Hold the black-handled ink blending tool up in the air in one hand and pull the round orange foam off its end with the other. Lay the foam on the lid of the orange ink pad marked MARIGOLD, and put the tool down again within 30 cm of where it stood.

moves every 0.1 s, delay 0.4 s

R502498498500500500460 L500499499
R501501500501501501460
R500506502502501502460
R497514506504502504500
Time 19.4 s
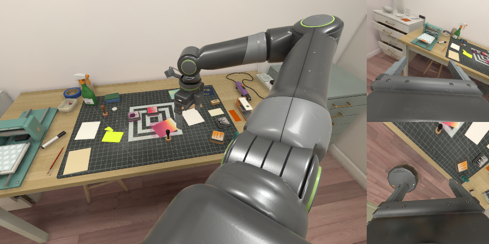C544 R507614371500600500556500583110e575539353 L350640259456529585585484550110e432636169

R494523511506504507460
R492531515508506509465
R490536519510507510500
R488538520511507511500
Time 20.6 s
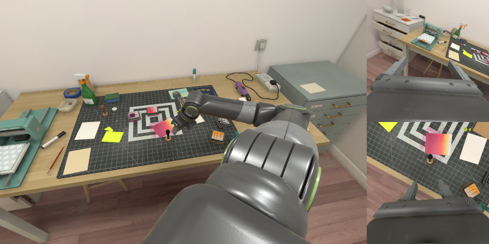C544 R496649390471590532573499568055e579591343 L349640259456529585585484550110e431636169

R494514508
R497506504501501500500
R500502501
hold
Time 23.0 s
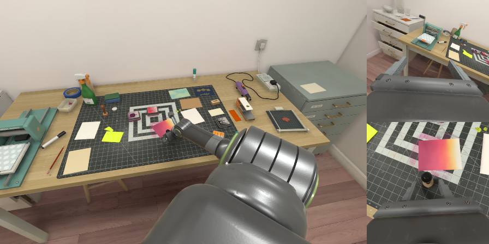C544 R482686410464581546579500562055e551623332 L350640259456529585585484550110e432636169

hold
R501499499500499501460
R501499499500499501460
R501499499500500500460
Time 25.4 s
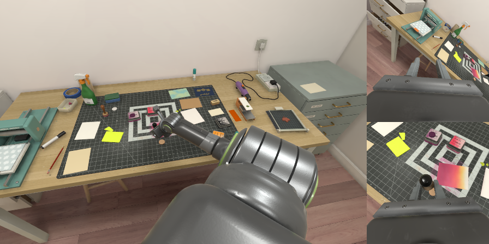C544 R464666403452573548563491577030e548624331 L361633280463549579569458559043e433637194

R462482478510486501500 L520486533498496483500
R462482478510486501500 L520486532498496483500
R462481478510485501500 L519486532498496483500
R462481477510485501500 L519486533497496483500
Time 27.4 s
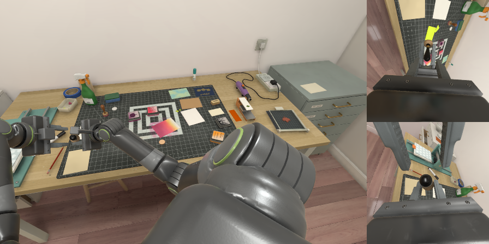C544 R395636364414546522486438577030e504631317 L400620353516576563486438577043e426594255

L500499497
L500499496
L501498495
hold
L501499497
hold
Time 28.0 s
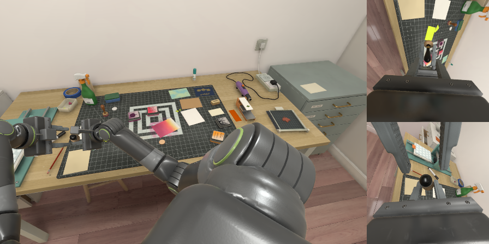C544 R395636365414546522486438577030e504631317 L400621354516575564486438577043e426594255

hold
L502502501
L503505504
L504508506
L504509507500501500500
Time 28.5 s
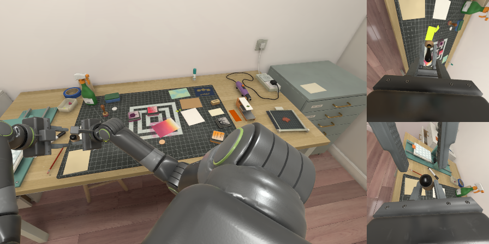C544 R395636365414546522486438577030e504631317 L400621353516575564486438577043e426595254

L504508506
L503505503
L503503501
L502502500
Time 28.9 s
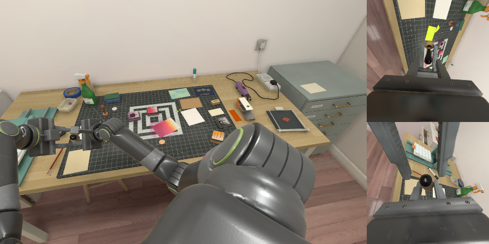C544 R395636365414546522486438577030e504631317 L401624356516575564486438577043e426593255

L502500499
L501499498
hold
L501498497500500500460
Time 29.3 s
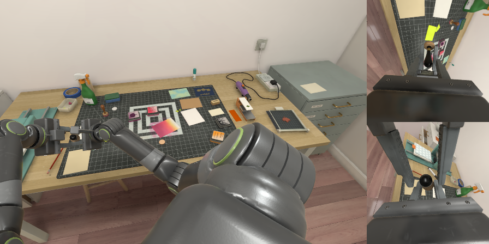C544 R395636365414546522486438577030e504631317 L401627358517575564487438577043e426590257

L501498497500500500460
L501498497500500500460
L501499497500500500463
hold
hold
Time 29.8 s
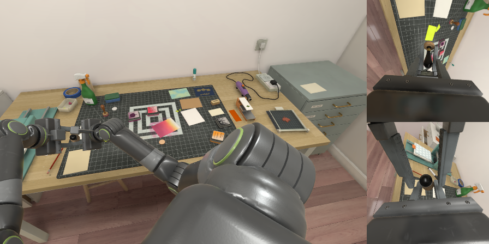C544 R395636365414546522486438577030e504631317 L402627359517575564486438577043e425589257

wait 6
L502498497
hold
hold
R500499498500500500516
L502499497
hold
hold
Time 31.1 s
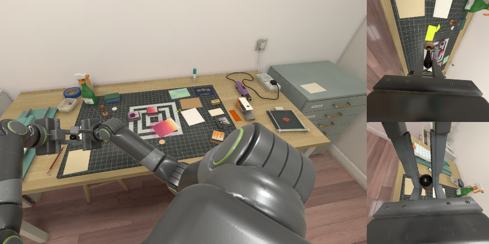C544 R395636364414546522486438577030e504631317 L402627359517575563486438577021e425589257

hold
hold
R501498499
R505496498
R510494496
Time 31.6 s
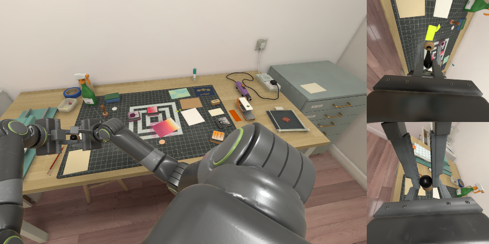C544 R395636364414546522486438577046e504631317 L402627358517575563486438577021e426589257

R519490494
R526485493500499500500 L502498497
R532481496500494501500 L504496497502501499500
R534480499499490502500 L507494497504503497500
R530481504498487502500 L511492496507505495500
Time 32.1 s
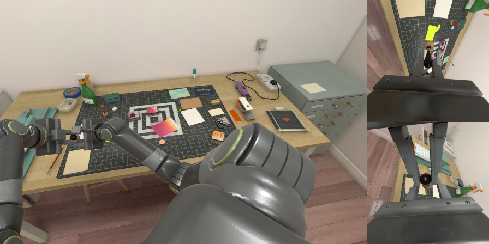C544 R398634364414546522486438577046e506631317 L402627358517575563486438577021e426589257

R524483506498485502500 L515488495509507493500
R521486507498484502500 L518486494511508491500
R519486508498485502500 L519484493512509489500
R519485508497485503500 L520483492513510489500
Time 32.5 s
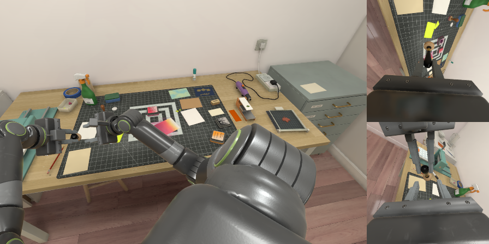C544 R412626363411544512479438576046e519631324 L403625358521572566487435575021e425590257

R519486508497484503500 L520483493513509490500
R519486508498484503500 L520483493513509489500
R519485508498484503500 L520483493513510489500
R520485508498484502500 L519483492513510490500
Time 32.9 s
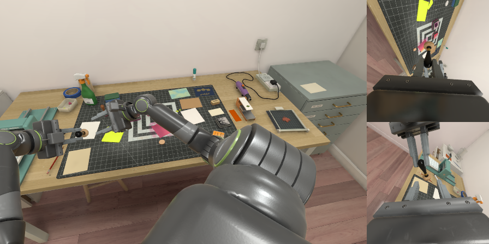C544 R421620367410542490464440571046e530622338 L411619357539556573486425565021e426597253

R520485508498484503500 L519482491513509490500
R520486508497484503500 L520482491513509489500
R520486508498484502500 L520482492512510489500
R520485508498484502500 L519483492512509490500
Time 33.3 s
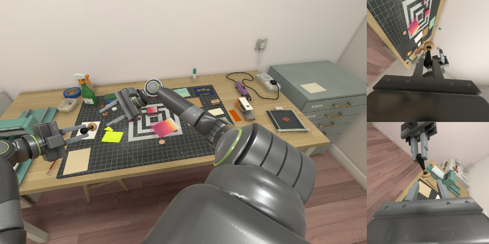C544 R429614372414537466450441563046e535612347 L420612354557533575481416551021e426601250

R519485506498484503500 L518482491513509490500
R517485500498484503500 L517484490512509490500
R514485494498485502500 L515485491510508492500
R505489483499490501500 L511488493507505494500
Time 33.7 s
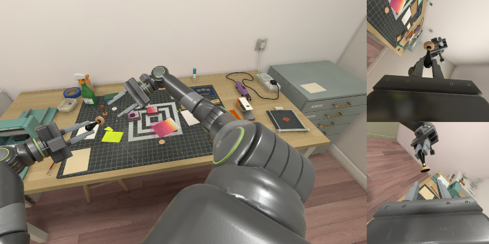C544 R438608376423533445438440551046e532603354 L428605352571509570474411538021e427602249

R495493474499495500500 L508493494505503496500
R493495476 L505496495
R496497484
R498498492
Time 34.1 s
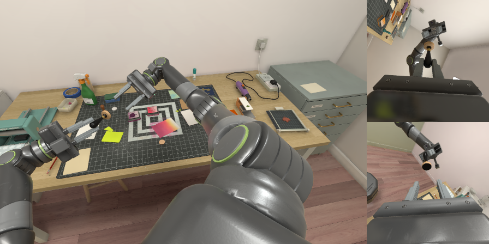C544 R445602376437528428430439538046e525597358 L434598349578488561466410526021e428601250

hold
hold
L501499497
hold
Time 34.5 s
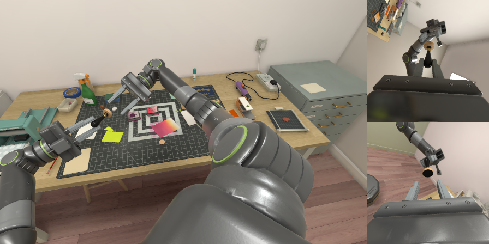C544 R442601368439527426429440536046e525600356 L436597348579484559464410524021e428600251

hold
R501499497
hold
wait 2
R502500503
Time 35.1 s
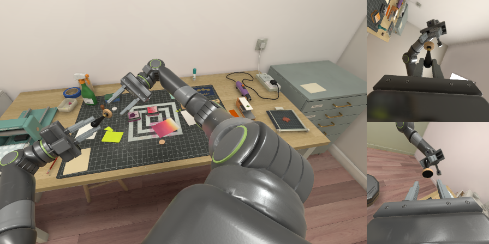C544 R442601368439527426429440536046e525600356 L436597348579484559464410524021e428600251

R504501507501501500500
R502503508501504500500 L499501498499499501500
R498506506502509499500 L497503499497498503500
R492509500502513498500 L492506501494496505500
R488509494502515498500 L488510502491493508500
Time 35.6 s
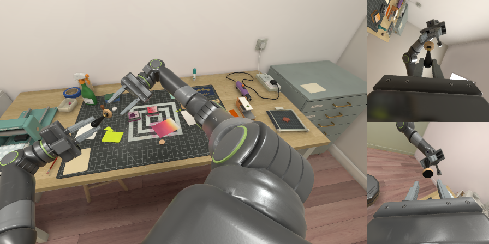C544 R443601369439527426429440536046e525600356 L436597348579484559464410524021e428600251

R486510491502516497500 L485513503489491509500
R485510490503517497500 L484514503488491510500
R485511490503517498500 L483515504487491511500
R486511491502516498500 L482516505487491510500
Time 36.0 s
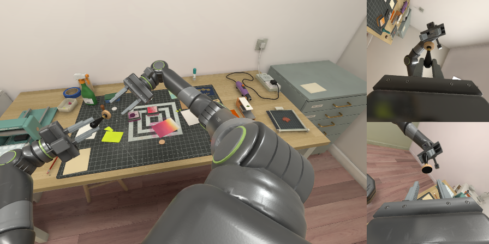C544 R441604372431530434433440544046e530601355 L433600349578491562467410528021e427601250

R487510491502516498500 L483515504488491510500
R487510490502516498500 L483515504488491511500
R487510489503517497500 L483515503488490511500
R487510490503517497500 L482514503488490510500
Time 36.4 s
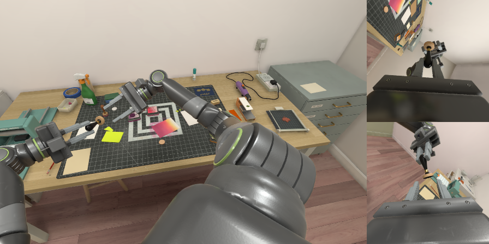C544 R434609368418535455443441557046e537607350 L426606352568514572476412541021e427602249

R487510490502516498500 L482514503487491510500
R486511491502516498500 L481515503487491511500
R486511492503516497500 L481515502488491511500
R484512492503516497500 L482514501488491510500
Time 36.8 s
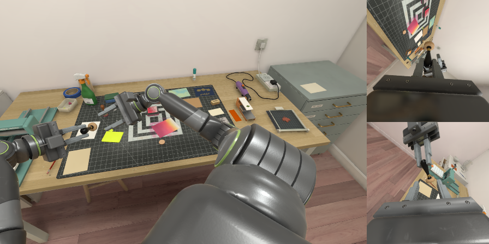C544 R428614364411540478457440568046e539615343 L418614355553538575483418554021e426601250

R479514494502516497500 L483512501489491510500
R474517497502514497500 L485510501490492509500
R471517500502509498500 L490508500493495506500
R472515503 L494504499495497504500
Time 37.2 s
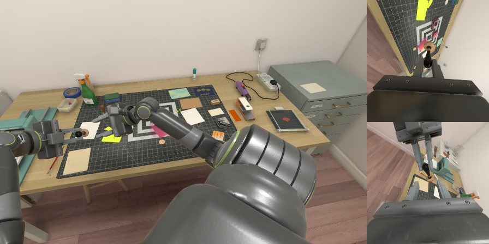C544 R422620361410543502473439575046e533625333 L409621357535560572486427567021e426596253

R480511504 L498501498
R488506503
R495502500
hold
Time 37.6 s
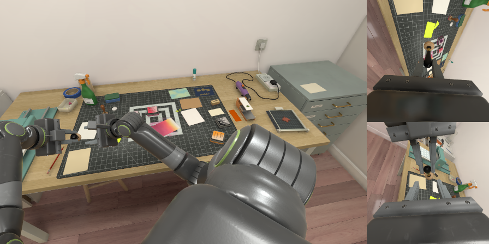C544 R411627360414546521486438577046e518633319 L402626358519574565487436576021e425590257

R501499498
hold
hold
hold
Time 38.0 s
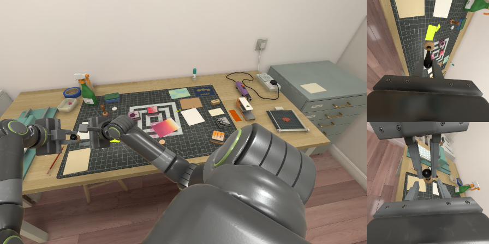C544 R404631362414546521486438577046e512633317 L402627359517575563487438577021e426589257

hold
R501499500
hold
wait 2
R494501500
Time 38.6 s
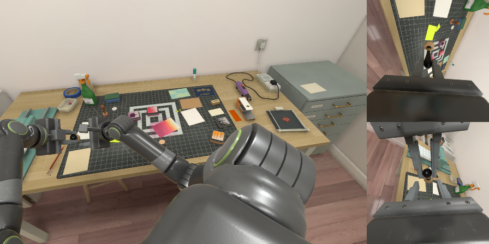C544 R404631362414546521486438577046e512633317 L402627359517575564487438577021e425589257

R489504501500501500500
R484506502
R482507502501501501500
R486506502
R491503501
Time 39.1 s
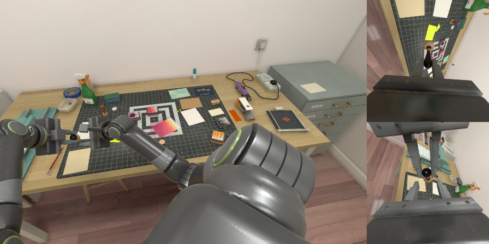C544 R403631362414546521486438577046e511632318 L402627359517575564487438577021e425589257

R496501500
hold
hold
R500498498500501500460
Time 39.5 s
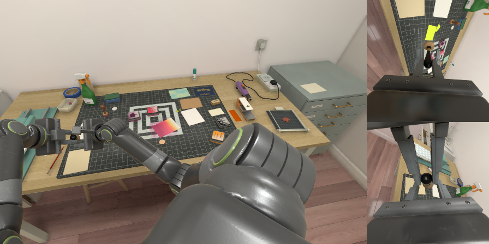C544 R397635364414545523487437577046e505631317 L402627359517575564487438577021e426589257

R500499498500501500460
R500499498500500500460
R501499498500500500460
R501498499500500500469
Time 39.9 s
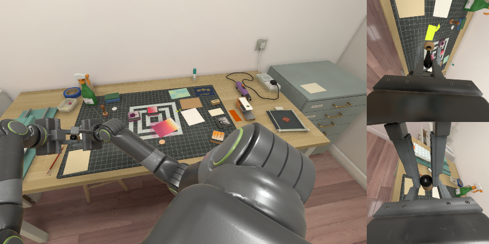C544 R395635364414545523487437577046e504631317 L402627359517575564487438577021e426589257

hold
hold
hold
hold
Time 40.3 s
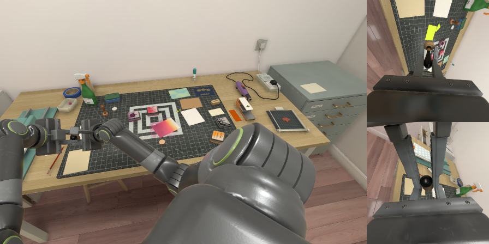C544 R395635364414545523488437577031e504631316 L402627359517575563487438577021e426589257

hold
L501499497500499500522
hold
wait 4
L501497496
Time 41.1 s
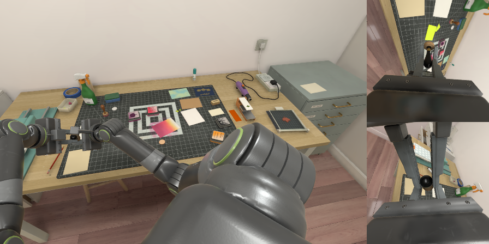C544 R395635364414545523487437577030e504631317 L402627359517575564487438577027e426589257

L500494493
L499489489
L497481482
R502500499500501500500 L496475477
R506501502499502500500 L496473475
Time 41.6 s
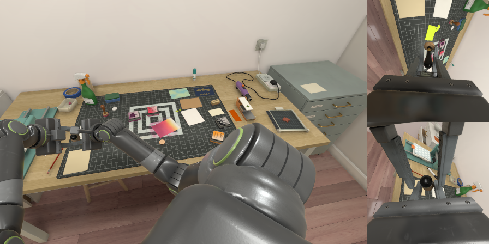C544 R395635364414545523488437577030e504631316 L402627358517575564486438577043e426589257

R513504506497505500500 L496477479
R521507511494509500500 L497484485
R527509514492511499500 L499491492
R531511517491513499500 L501495496
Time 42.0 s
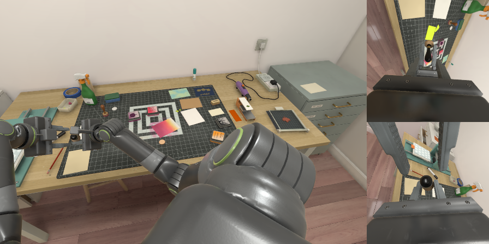C544 R396635364414545524488438577030e504631316 L400619352516575564486438577043e426595254

R533512518490514500500
R534512518490514500500
R535512518491515499500
R534513518491515499500
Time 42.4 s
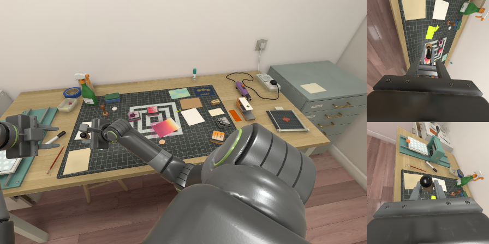C544 R404638369418548530497444583030e511632318 L399612346516575564486438577043e425598252

R534513518490514499500
R535512518490514499500
R535512517490515499500
R534513517490515499500
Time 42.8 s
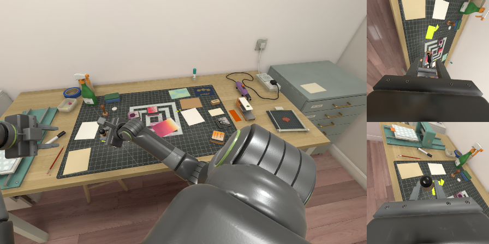C544 R419644378426554539516458589030e521633320 L399612346517575564486438577043e425598252

R534513517491514500500 L500499498
R535512517491514500500
R535512517490515499500
R535513517490515499500
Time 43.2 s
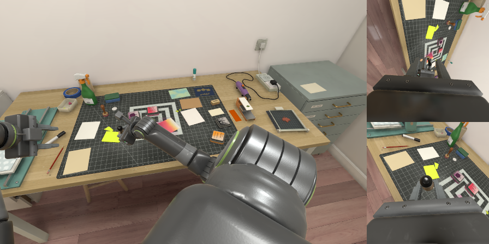C544 R434650387436562546536471589030e531631324 L398612346517575564486438577043e425598252

R534514516490514499500
R534515516490514499500
R534519516491514499500
R534525515491514500500
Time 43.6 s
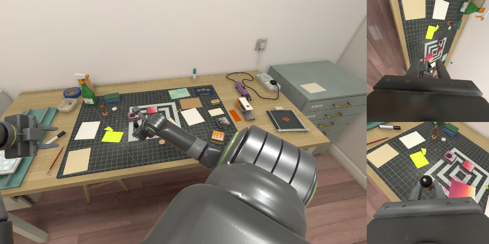C544 R449657395447569549555484582030e540628328 L398612346517575564486438577043e424597252

R527530511493511500500
R514533505496506499500
R504529501
R500520499
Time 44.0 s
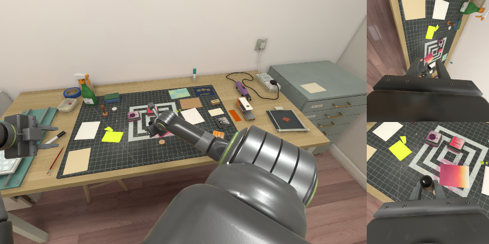C544 R465664403459577548572495569030e546624332 L398612345517575564486438577043e424597252

R500511498
R501503498
hold
hold
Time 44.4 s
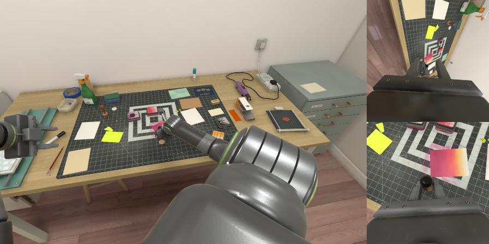C544 R472679407464581546579500562030e545625331 L398612345517575564486438577043e424598251

hold
hold
hold
L500499499
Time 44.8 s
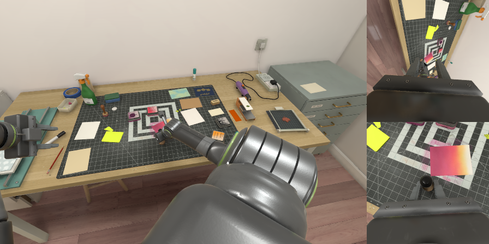C544 R472682406464581546579499562030e544625330 L398612345517575564486438577043e424598252

hold
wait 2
R500503499
R500508499500500501500
R500509499
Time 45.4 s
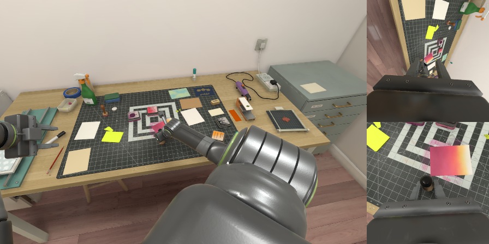C544 R472682406464581546579499562030e544625330 L398612346517575564486438577043e424597252

R501508498
R500506498
R500505499
R500504499
R500504499
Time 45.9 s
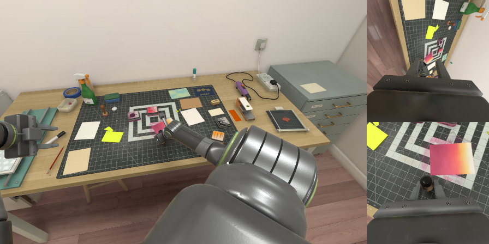C544 R472685407464581546579500562030e543626330 L398612346517575564486438577043e424597252

R500503499
R500504499
L500499499
hold
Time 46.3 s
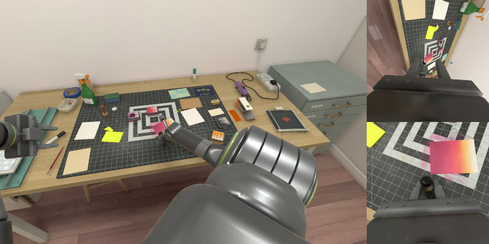C544 R472688407464581546579500562030e542627329 L398612346517575564486438577043e424597252

hold
hold
R501500499
R501495498
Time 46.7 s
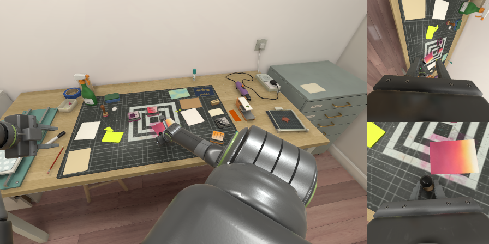C544 R471688408463580547579500562030e541627330 L398612346517575564486438577043e424597253

R501486498
R501478498
R501479498
R501484498
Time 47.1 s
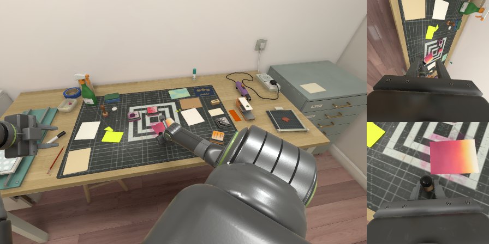C544 R472688407464581546579500562030e541627330 L398612346517575564486438577043e424597252

R501490499
R500497499
hold
hold
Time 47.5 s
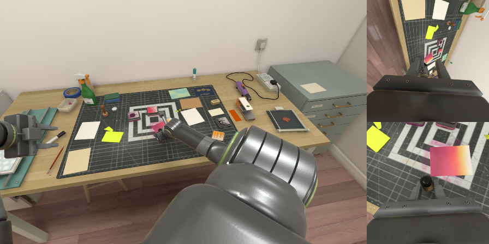C544 R472681407464581546579500562030e544625331 L398612346517575564486438577043e424597252

hold
hold
R500498498
hold
hold
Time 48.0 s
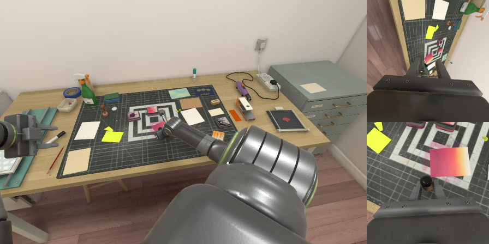C544 R472679407464581546579500562030e545625331 L398612346517575564486438577043e424597252

hold
R501492498
R499484497
R492476495502497500500
R483470491505493500500
R474471485508489500500
R466476481510486501500
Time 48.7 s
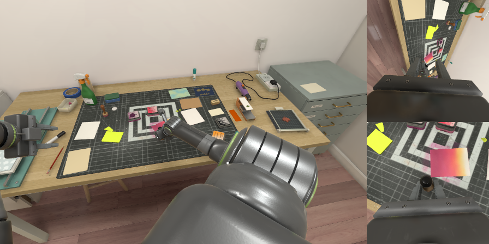C544 R472677406464581546579500562030e546624331 L398612346517575564486438577043e424597252

R463479480511485501500
R464481480511484501500
R464482480510484501500
R464483480510485501500
